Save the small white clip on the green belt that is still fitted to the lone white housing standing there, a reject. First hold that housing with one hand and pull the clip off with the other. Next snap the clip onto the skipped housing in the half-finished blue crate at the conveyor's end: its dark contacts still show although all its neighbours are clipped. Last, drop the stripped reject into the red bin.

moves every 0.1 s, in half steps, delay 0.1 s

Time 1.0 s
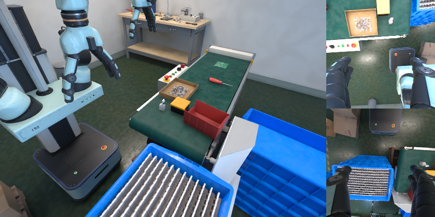C539 R444567364500600500553500585152t500408677i515590678m485590678e355506367 L474553481500600500447500415152t500592677i515409678m485409678e393499514

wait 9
L502504496
Rt500504500i500497500m500497500 L512526483500498500500t500496500i500504500m500504500
Rt500507500i500493500m500493500 L521552466500494500500t500493500i500508500m500508500
Rt500510500i500490500m500490500 L528568456500494500500t500490500i500510500m500510500
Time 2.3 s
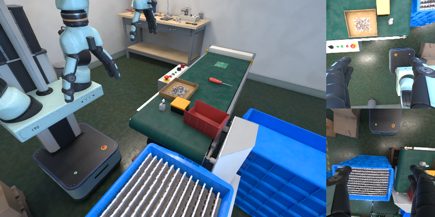C539 R444567364500600500553500585149t500414677i515585679m485585679e355506367 L477561476500600500449500414148t500586677i515416678m485416678e396499513

Rt500510500i500490500m500490500 L530574452500494500500t500490500i500510500m500510500
Rt500509500i500490500m500490500 L531576450499492498500t500491500i500510500m500510500
Rt500507499i500490499m500490499 L532576447499492498500t500493500i500510500m500510500
Rt500506499i500490499m500490499 L532576447499492498500t500494500i500511500m500511500
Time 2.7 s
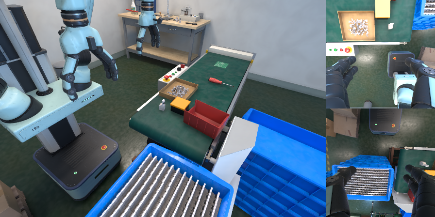C539 R444567364500600500553500585127t500424677i515573679m485573679e355506367 L483575467499600500453500412127t500576677i515427678m485427678e406501509

Rt500506500i500490500m500490500 L531576450499494498500t500494500i500511500m500511500
Rt500507500i500490500m500490500 L531576450499494498500t500493500i500511500m500511500
Rt500508500i500489500m500489500 L531576450499492498500t500493500i500511500m500511500
Rt500508500i500488500m500488500 L533576449499492498500t500492500i500511500m500511500
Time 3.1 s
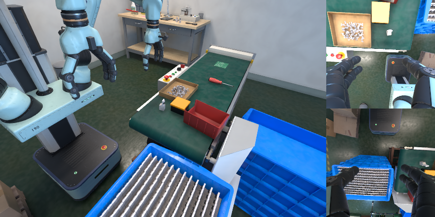C539 R444567364500600500553500585106t500432677i515561678m485561678e355506367 L490591456499600500458500409106t500568677i515440678m485440678e417505503

Rt500508500i500488500m500488500 L531576450499492498500t500492500i500511500m500511500
Rt500508500i500488500m500488500 L531578450500492497500t500491500i500512500m500512500
Rt500509500i500488500m500488500 L530578452500492497500t500491500i500512500m500512500
Rt500509500i500488500m500488500 L530578454t500491500i500512500m500512500
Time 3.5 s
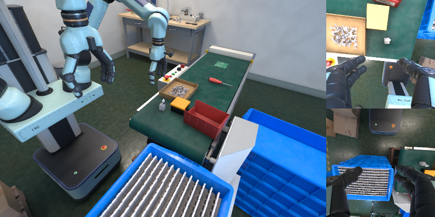C539 R444567364500600500553500585082t500442677i515546678m485546678e355506367 L497608445499600501463501407082t500558677i515454678m485454678e429512496

Rt500509500i500488500m500488500 L528576458497498497500t500491500i500512500m500512500
Rt500509500i500488500m500488500 L523568465t500491500i500505500m500505500
Rt500510500i500488500m500488500 L517558473t500490500i500505500m500505500e534530485
Rt500511500i500488500m500488500 L513546481t500489500i500504500m500504500
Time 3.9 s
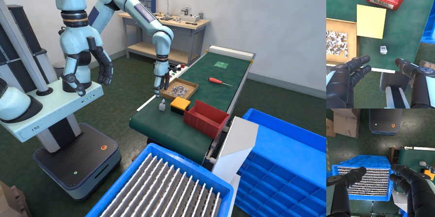C539 R444567364500600500553500585057t500453677i515532678m485532678e355507367 L501623438500600500464500407062t500547677i515463678m485463678e439519490

Rt500512500i500489500m500489500 L508536488t500489500
Rt500512500i500489500m500489500 L505518493t500497499i500503499m500503499
Rt500512500i500495500m500495500 Lt500491498i500508498m500508498
Rt500511500i500495500m500495500 Lt500497500i500501500m500501500
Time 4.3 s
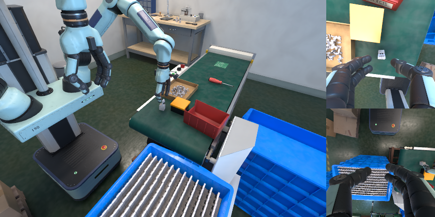C539 R444567364500600500553500585030t500467677i515520678m485520678e355507367 L503628436500600500464500407047t500538676i515468678m485468678e441521488

Rt500511500i500497500m500497500 Lt500495500i500502500m500502500
Ri500499500m500499500 Lt500500501i500496501m500496501
Rt500506498i500494498m500494498
Rt500501500i500499500m500499500 L500504500t500499500i500501500m500501500
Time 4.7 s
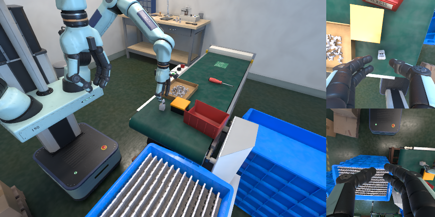C539 R444567364500600500553500585017t500478676i515517678m485517678e355507367 L503627436500600500464500407044t500534677i515468678m485468678e441521489

Rt500503500 L502526499t500498500i500502500m500502500
Rt500505499i500497499m500497499 L502548496501500502500t500492498i500506499m500506499
Rt500500501i500501500m500501500 L502558496t500497500i500502500m500502500
Rt500500501i500501500m500501500 L500556497t500494499i500504499m500504499
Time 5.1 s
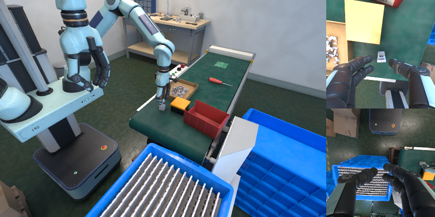C539 R444567364500600500553500585010t500482676i515515677m485515677e355507367 L503636435500600501464500407035t500529676i515472678m485472678e444524487

Rt500500501 L498546501t500502501i500499501m500499501
Rt500501500 L500536500
L500526500
L500518500i500499500m500499500
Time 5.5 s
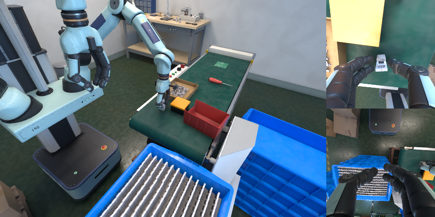C539 R444567364500600500553500585013t500481677i515517678m485517678e355507367 L503644435500600501464500407037t500531677i515471678m485471678e447527485

L500508500
hold
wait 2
Lt500496500i500504500m500504500
Lt500495500i500505500m500505500
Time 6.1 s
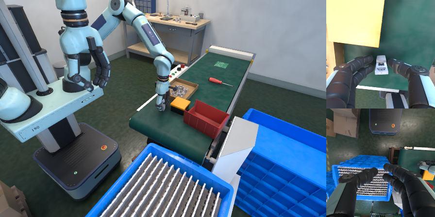C539 R444567364500600500553500585013t500481677i515517678m485517678e355507367 L503645435500600500464500407038t500531677i515470678m485470678e448528485

Lt500495500i500505500m500505500
Lt500495500i500505500m500505500
Lt500495500i500505500m500505500
Lt500495500i500505500m500505500
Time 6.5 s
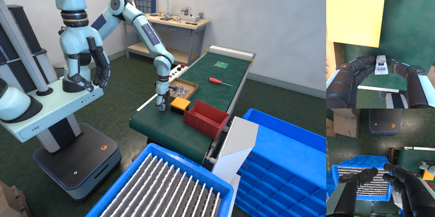C539 R444567364500600500553500585013t500481677i515517678m485517678e355507367 L503645435500600500464500407026t500525677i515476678m485476678e448528485

Lt500495500i500505500m500505500
Lt500499500i500502500m500501500
Lt500491497i500506498m500507498
Lt500483493i500513495m500513495
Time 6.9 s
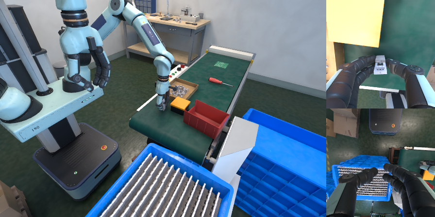C539 R444567364500600500553500585013t500481677i515517678m485517678e355507367 L503645435500600500464500407021t500522677i515479679m485479679e448528485

Lt500476489i500518493m500518493
Li500518493m500518493
Li500519493m500519493
hold
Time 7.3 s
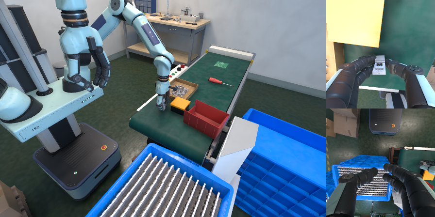C539 R444567364500600500553500585013t500481677i515517678m485517678e355507367 L503645435500600500464500407017t500520676i515480678m485480678e448528485

hold
R505512509499498490500 L500472497
R511526519498496478500 L501446494498504501500
R513534528497494471500 L498446486499524498500
R514538533497492466500 L497466481500544500500
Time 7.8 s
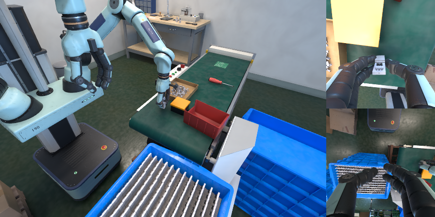C539 R446571366510600499551496586013t500481677i515517678m485517678e349504366 L503638434500600500461500408017t500520676i515480678m485480678e445525486

R518544534497492466500 L499480477502556499500e504504502
R517542533499492464500 L499488474502562499500
R518542534498492463500 L499492474499564498500
R518544534498492463500 L498494470499566498500
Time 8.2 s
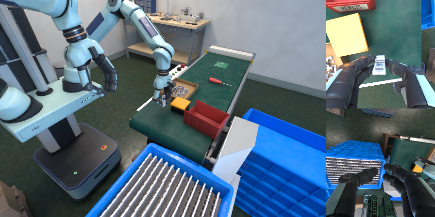C539 R451581374537593498543485589013t500481677i515517678m485517678e338501365 L503634429501600500423501437017t500520676i515480678m485480678e446526486

R518546534498490463500 L498494470500566497500
R518544534498490463500 L499496467502566499500
R517542533497492466500 L499496467500562500500
R511530525499494474500 L499496477500546500500
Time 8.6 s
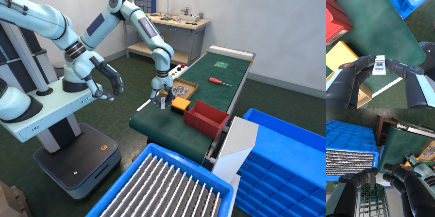C539 R455590381559581499533478592013t500481677i515517678m485517678e334499366 L502633422502600500402502480017t500520676i515480678m485480678e448528483

R506518516500496484500 L499498490499528498500
R505512509501498489500 L499500493499518498500
R505512509499498490500 L499500493500516500500
R505512509499498490500 L499500493500516500500
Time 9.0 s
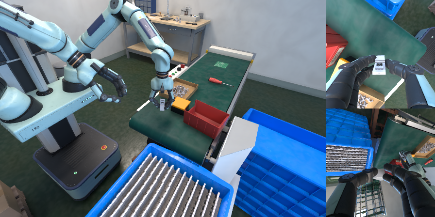C539 R457593383566575500529475592013t500481677i515517678m485517678e334498369 L502633420502600499400502496017t500520676i515480678m485480678e448528483

R505512509499498490500 L499498493500516500500
R508512506497498490500 L499498493500516500500
R506514508498498491500 L499500493500518500500
R502518512501496494500 L501500494500516500500
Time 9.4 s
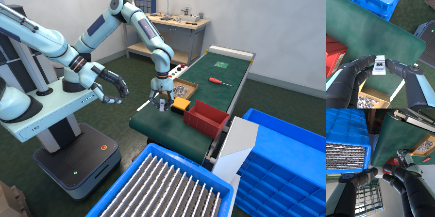C539 R458596385571571500526474593013t500481677i515517678m485517678e336497376 L502633418502600499400502508017t500520676i515480678m485480678e449529482

R497526515502496499500 L499498496499514498500e505504503
R497526513502498499500 L499498496499512498500
R504512507501500494500 L500500497500510500500
R506490501498500488500 L500500497502510499500
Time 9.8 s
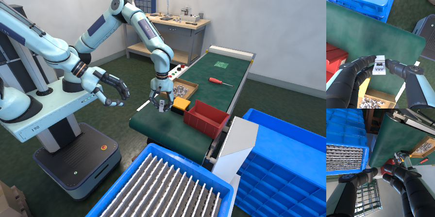C539 R458601388572569503523472593013t500481677i515517678m485517678e339497392 L502633417502600498402503518017t500520676i515480678m485480678e449530483

R506486498497500490500 L501500494502512499500
R506498501498500491500 L499500493500512500500
R505508503499500493500 L501500494500510500500
R505506506499500493500 L500500497500510500500
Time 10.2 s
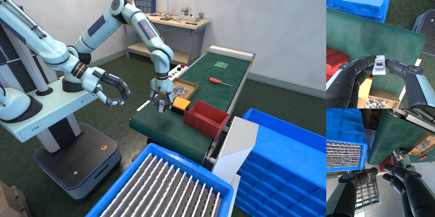C539 R460599388577564502521472594013t500481677i515517678m485517678e341498405 L502633416502600499404503526017t500520676i515480678m485480678e450530482

R504504505499498493500 L499498496500512500500
R504506505498498494500 L498500494500512500500
R504510505499500496500 L499500496500512500500
R502508506501500494500 L499500496499510498500
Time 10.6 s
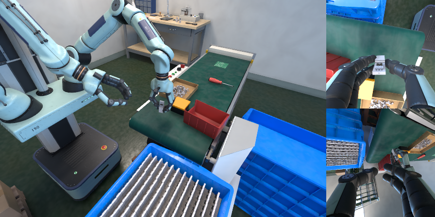C539 R461600389579561503518472594013t500481677i515517678m485517678e343500412 L502633415502600498406503534017t500520676i515480678m485480678e450531482

R502508506499498493500 L501498494499512498500
R509516511498496486500 L499500490500526500500
R514526517498494478500 L500500484502540499500
R517532520497494474500e564554577 L500500479502550499500
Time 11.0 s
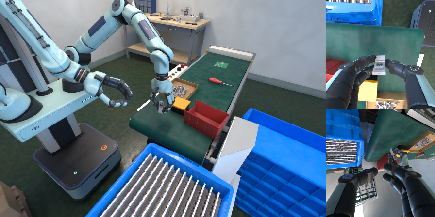C539 R462603392584554504514471595013t500481677i515517678m485517678e350505422 L502633414502600498413503549017t500520676i515480678m485480678e451531481

R524536522498494470500e578566568 L498498473499560498500
R532542523497494469500e586574550 L497500469499568498500
R541546521498496473500e585574533 L500502469500572497500
R547544518499496480500 L499500467502570499500
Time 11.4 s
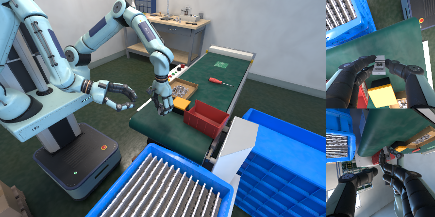C539 R468611396593536507504471596013t500481677i515517678m485517678e366519433 L502633408503600497443504582017t500520676i515480678m485480678e453534479

R551538515500498487500 L498500473502562499500
R552532509 L499500477499550498500t500479491m500520492e511516491
R545522507500500497500 L499500483499538498500e509514495
R537516503500500497500 L500500487500528500500e506510495
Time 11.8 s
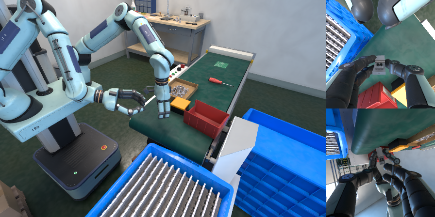C539 R479618399595529508501471596013t500481677i515517678m485517678e376529435 L502633402502600496482504598017t500520676i515480678m485480678e455538477

R527512501 L499500493500516500500e503506495
R520508499 L500500497
R511504501
hold
